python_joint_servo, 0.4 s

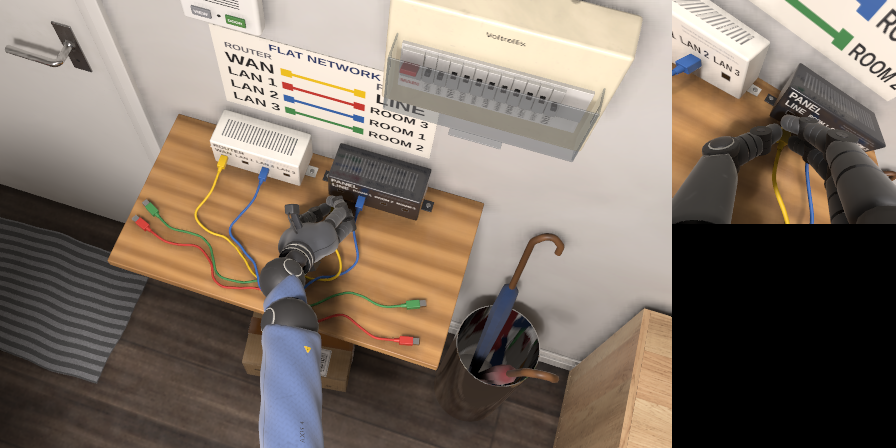R joints -24 56 4 101 -5 -33 129, 672 -750 56, 76 -30 -58, -5 -92 40, 2, tips 0 -14 177, 15 5 176, -15 16 178. Torso joints 922. Base. Camera 34 -766 1432, 40 0 -91, 0 -100 0
arm.servo_j([-0.424, 0.983, 0.075, 1.766, -0.094, -0.569, 2.247])
arm.gripper.move(0.002)
arm.move_thumb(0.000, -0.014, 0.177)
arm.move_index(0.015, 0.005, 0.176)
arm.move_middle(-0.015, 0.016, 0.178)
torso.move(0.922)
base.move(0.000, 0.000, 0.000)

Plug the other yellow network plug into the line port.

arm.servo_j([-0.383, 0.981, 0.069, 1.736, -0.138, -0.546, 2.269])
arm.gripper.move(0.000)
arm.move_thumb(0.000, -0.009, 0.175)
arm.move_middle(-0.015, 0.006, 0.175)
